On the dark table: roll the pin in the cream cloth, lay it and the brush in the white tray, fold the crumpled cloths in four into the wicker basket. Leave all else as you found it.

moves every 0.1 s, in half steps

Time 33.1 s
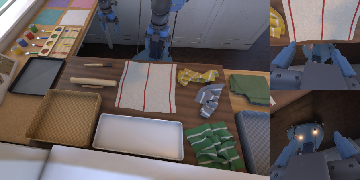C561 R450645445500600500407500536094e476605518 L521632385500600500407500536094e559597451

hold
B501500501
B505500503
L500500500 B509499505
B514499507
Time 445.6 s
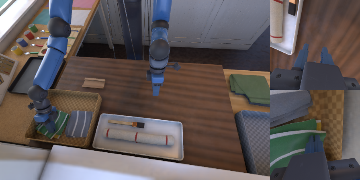C561 R378674286494583445490445417003e404596389 L516648328498597475501525597034e527622416

R504500500
R506500502
R506500502
R508500504498500498500
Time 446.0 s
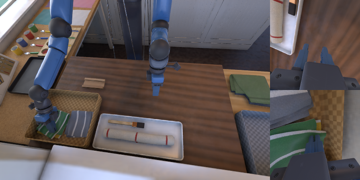C561 R379674286494583445490444418003e404596390 L516648328498597475501525597034e527622416

R510500504
R510500504
R508500502
hold
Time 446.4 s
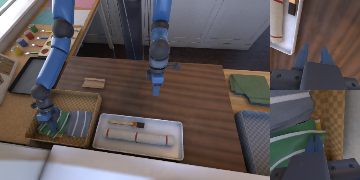C561 R381674287495583444490444418003e405599392 L516648328498597475501525597034e527622416

R502500500
hold
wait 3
R500490502
R500480502502502500505
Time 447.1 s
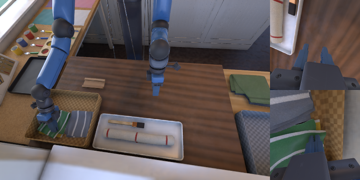C561 R381674287495583444490444418004e406600393 L516648328498597475501525597034e527622416

R498472504502512494500
R500468508501522486506
R500470510501526482500
R500470506501528482503
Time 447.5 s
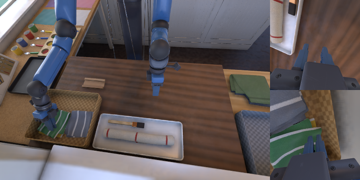C561 R381667288494584446474446420009e407602395 L516648328498597475501525597034e527622416

R502474506501528482500
R502480506501528482500
R502488504499528482500
R502494500499528482504
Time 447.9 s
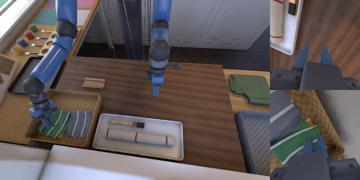C561 R382663289494585447450452428012e407603397 L516648328498597475501525597034e527622416

R502498500499528482500
R502496500497528482500
R502498500497528482500
R502498500499528482505
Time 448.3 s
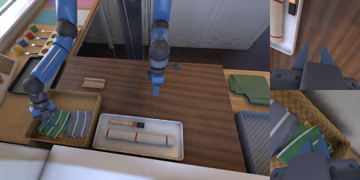C561 R382663289495585447430460442016e407603397 L516648328498597475501525597034e527622416

R502498500499528482500
R502498500497530484500
R502498500497530484500
R502496500499528482504
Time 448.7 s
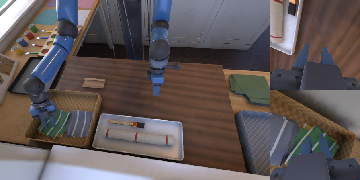C561 R382662289494585447414469460021e408604397 L516648328498597475501525597034e527622416

R502496500499528482500
R500498500497528482500
R502500500497528482500
R502500498497528482500
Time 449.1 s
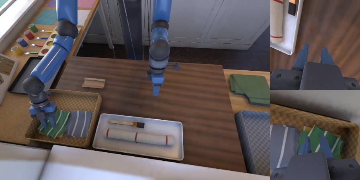C561 R383662289494585447404482480025e407603397 L516648328498597475501525597034e527622416

R502502498497528482500
R502502498497528482503
R502502496495528482500
R502502496495528482500
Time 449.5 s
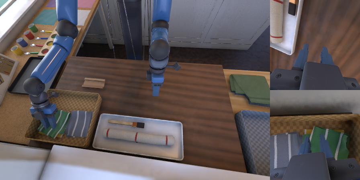C561 R383662288495584446400495502025e408603396 L516648328498597475501525597034e527622416

R502504498497528482500
R502502498497528482500
R502502496495528482500
R504502496495526482500
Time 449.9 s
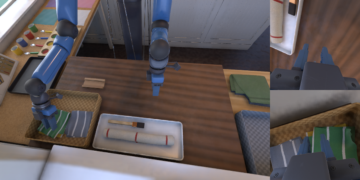C561 R383663288494583445403509524028e408603396 L516648328498597475501525597034e527622416

R502502498497522486500
R500502498500516490500
R500500500500508494500
hold
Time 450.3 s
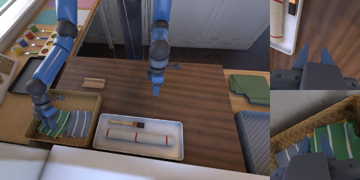C561 R384664287495583445408517535028e408603396 L516648328498597475501525597034e527622416

R500500500
hold
hold
R502502498500502504500
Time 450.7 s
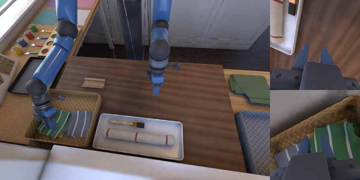C561 R384664287495583445408518535028e408603396 L516648328498597475501525597034e527622416

R502506496500502508500
R502510492501502512500
R502514492503504514500
R504514490503506516500
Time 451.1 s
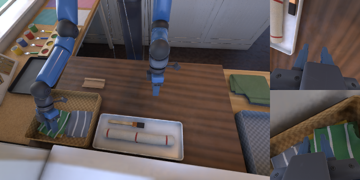C561 R384666285487583446408510538028e410601394 L516648328498597475501525597034e527622416

R504514490503504516500
R504514490501504512500
R502516492500502510500
R500516496
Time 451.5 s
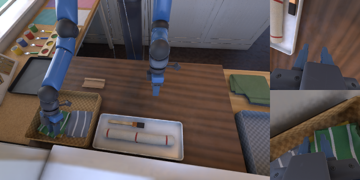C561 R385670283477582447408500540028e412598389 L516648328498597475501525597034e527622416

R500518498
R500514498
R500510500
hold
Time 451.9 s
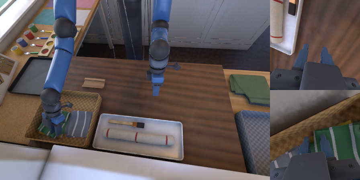C561 R385673283477582447408500540028e412595387 L516648328498597475501525597034e527622416

hold
hold
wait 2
R500500500500502500496
hold
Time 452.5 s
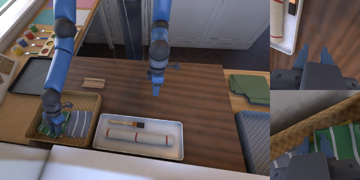C561 R385673283476582447409500541028e412595387 L516648328498597475501525597034e527622416

R500500500500500500496
hold
R500498502500500500497
hold
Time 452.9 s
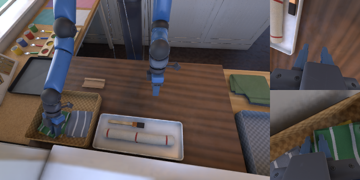C561 R385673283476582447409500541021e412595387 L516648328498597475501525597034e527622416

R500500500
hold
R500500500500500500496
R502500500
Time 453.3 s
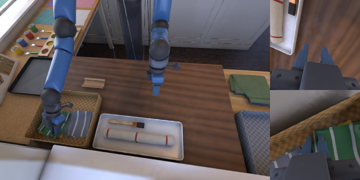C561 R385673283476582448409500541017e412595386 L516648328498597475501525597034e527622416

R502500500500500500497
hold
hold
hold
R500498500500500500496
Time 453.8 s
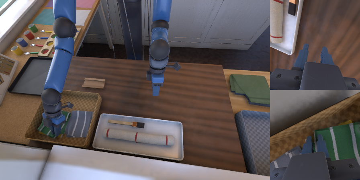C561 R385673283476582448409500541014e412594386 L516648328498597475501525597034e527622416

hold
R502500500
hold
hold
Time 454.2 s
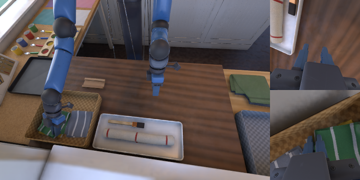C561 R385673283476582448409500541010e412594386 L516648328498597475501525597034e527622416

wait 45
R500498500500500500497
R502498500500500500505
hold
hold
R500500500500500500507
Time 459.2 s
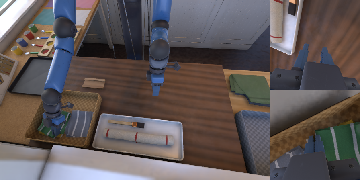C561 R385673282476582448409500541005e412594386 L516648328498597475501525597034e527622416

hold
hold
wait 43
R500500502500500500497
hold
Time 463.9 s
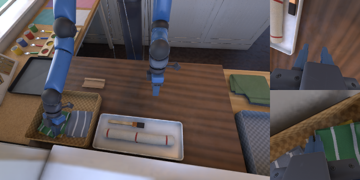C561 R385673283476582448409499541004e412594386 L516648328498597475501525597034e527622416

hold
R500498500500500500505
R500498500500500500490
hold
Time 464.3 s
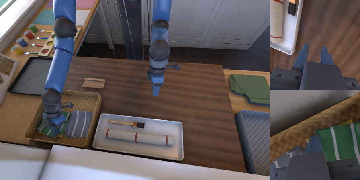C561 R385673282476582448409499541000e412594386 L516648328498597475501525597034e527622416

hold
hold
hold
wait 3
R500496498496494500510
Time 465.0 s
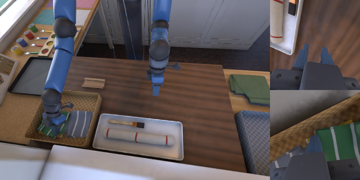C561 R385673282477582447408500540000e412594386 L516648328498597475501525597034e527622416

R498492496492486502516
R496490494490482502500
R496488490490482502524
R493492488494488502500
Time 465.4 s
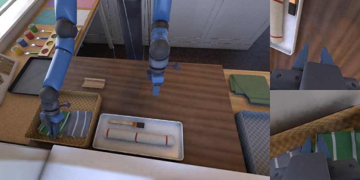C561 R384671281482577439404500528023e411598390 L516648328498597475501525597034e527622416

R493500488
R496508492
R498512496
R498512500
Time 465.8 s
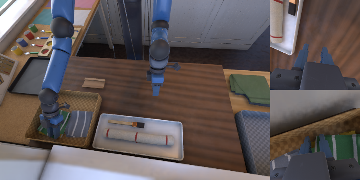C561 R384673279483577439404500528024e409594386 L516648328498597475501525597034e527622416

R498508502
R500504502
hold
hold
R500500500500498500495
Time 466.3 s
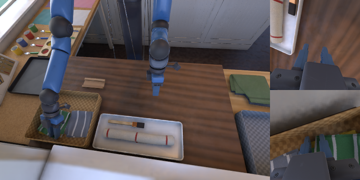C561 R383674279482577439404500528024e409592385 L516648328498597475501525597034e527622416

R498500500
hold
hold
hold
